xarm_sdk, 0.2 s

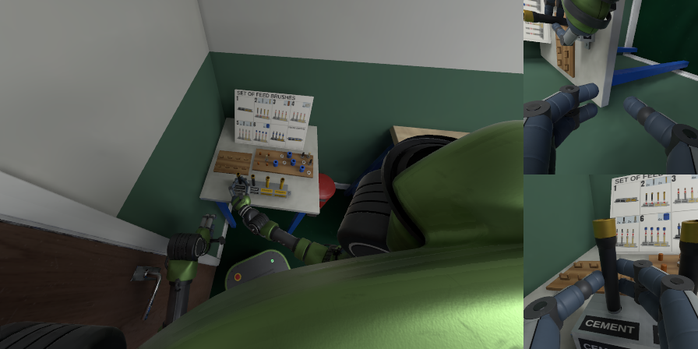R 512 -80 81, 96 -26 1, -26 -96 -1, 9, tips 0 -14 144, 12 12 146, -12 12 146. L 349 93 114, 67 -33 -66, -60 29 -75, 26, tips 0 22 145, 12 -21 147, -12 -21 147. Base. Head -22 60. Camera 92 -25 845, 46 -19 -86, -38 -92 0
right.set_servo_cartesian([512.0, -80.2, 81.1, -23.9, -89.2, -171.4])
right.set_gripper_position(61)
right.move_thumb(0.0, -13.7, 144.4)
right.move_index(11.5, 12.3, 146.3)
right.move_middle(-11.5, 12.5, 146.4)
left.set_servo_cartesian([349.1, 92.9, 113.7, -131.6, -0.1, -115.9])
left.set_gripper_position(173)
left.move_thumb(0.0, 22.0, 145.2)
left.move_index(11.5, -20.8, 146.6)
left.move_middle(-11.5, -20.8, 146.6)
base.move(0.0, 0.0, 0.0)
head.move(-22.5, 59.8)

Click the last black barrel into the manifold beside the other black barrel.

right.set_servo_cartesian([510.4, -80.5, 65.1, -56.2, -89.7, -139.0])
right.set_gripper_position(0)
right.move_thumb(0.0, 14.5, 129.3)
right.move_index(11.5, -14.3, 131.6)
right.move_middle(-11.5, -16.3, 130.5)
left.set_servo_cartesian([348.9, 92.9, 113.8, -131.6, -0.1, -115.9])
left.set_gripper_position(175)
left.move_thumb(0.0, 22.3, 145.3)
left.move_index(11.5, -20.8, 147.0)
left.move_middle(-11.5, -20.8, 147.0)
base.move(0.1, 0.0, 0.0)
head.move(-22.3, 59.7)
